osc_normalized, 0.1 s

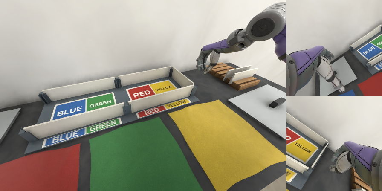R 530 -419 106, 8 0 -100, 100 1 8, 13, tips 16 32 124, 21 60 125, 4 61 125, -12 61 121. L 470 361 228, 0 0 -100, -100 0 0, 96, tips 15 12 123, 21 -106 124, 4 -106 125, -12 -107 122. Base. Head -20 41. Camera 211 -29 336, 71 -26 -66, -34 -94 0

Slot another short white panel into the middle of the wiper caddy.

[0.000, 0.000, 0.000, 0.000, 0.000, 0.000, 0.71, 0.000, 0.000, 0.000, 0.000, 0.000, 0.000, 0.000, 0.000, 0.000, 0.000, 0.000, 0.000, 0.000, 0.000, 0.000, 0.000, 0.000, 0.000, -1.00, 0.000, 0.000, 0.000, 0.000, 0.000, 0.000, 0.000, 0.000, 0.000, 0.000, 0.000, 0.000, 0.000, -0.089, -0.002, 0.000, 0.000]
